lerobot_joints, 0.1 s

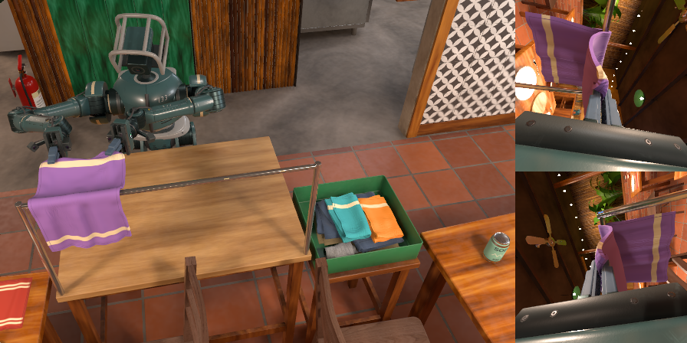R joints 111 52 -85 97 27 -45 -22, 648 -253 1237, 99 6 11, 11 0 -99, 5. L joints 122 10 -98 80 28 -50 -3, 629 -83 1235, 94 -33 8, -9 -2 100, 4. Torso joints 254. Base. Camera 1802 197 2242, -71 11 -69, 14 99 1
{"right_j1.pos": 111.4, "right_j2.pos": 52.3, "right_j3.pos": -84.8, "right_j4.pos": 97.0, "right_j5.pos": 27.5, "right_j6.pos": -45.4, "right_j7.pos": -22.3, "right_grip.pos": 4, "left_j1.pos": 121.7, "left_j2.pos": 9.5, "left_j3.pos": -97.5, "left_j4.pos": 80.5, "left_j5.pos": 27.7, "left_j6.pos": -50.2, "left_j7.pos": -3.1, "left_grip.pos": 4, "t1.pos": 253.8, "forward.pos": 0.0, "left.pos": 0.0, "turn_left.pos": 0.0}

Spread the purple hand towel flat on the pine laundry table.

{"right_j1.pos": 114.2, "right_j2.pos": 52.2, "right_j3.pos": -84.7, "right_j4.pos": 96.9, "right_j5.pos": 32.7, "right_j6.pos": -46.8, "right_j7.pos": -25.6, "right_grip.pos": 0, "left_j1.pos": 123.6, "left_j2.pos": 9.7, "left_j3.pos": -96.7, "left_j4.pos": 79.9, "left_j5.pos": 32.0, "left_j6.pos": -50.1, "left_j7.pos": -5.8, "left_grip.pos": 1, "t1.pos": 253.9, "forward.pos": 0.1, "left.pos": -0.2, "turn_left.pos": 0.0}
